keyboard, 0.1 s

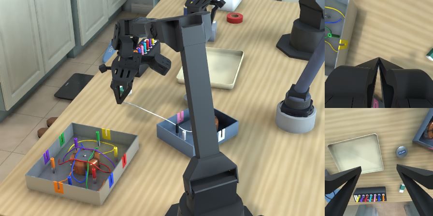R 105 611 1376, 4 100 4, -40 5 -92, 66. L -117 718 1185, -14 99 1, 7 0 100, 0. Camera 792, -1 53 85, 100 1 0

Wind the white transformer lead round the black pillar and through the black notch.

L> f1 s1
